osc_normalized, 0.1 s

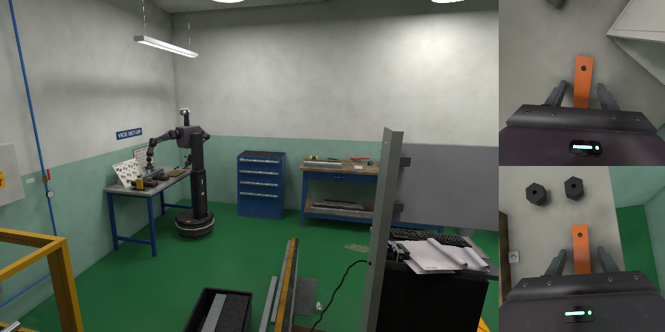R 401 -250 16, 48 15 -86, 30 -95 -1, 60. L 514 277 14, -14 11 -98, 63 77 0, 60. Base. Camera -2577 2443 1052, 55 -80 -25, -83 -56 0

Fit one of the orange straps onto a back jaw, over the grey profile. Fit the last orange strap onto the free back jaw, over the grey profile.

[0.003, 0.003, 0.000, -0.005, -0.003, -0.007, 0.64, 0.000, 0.000, 0.000, 0.004, -0.004, 0.000, 0.64, 0.000, 0.000, 0.000]
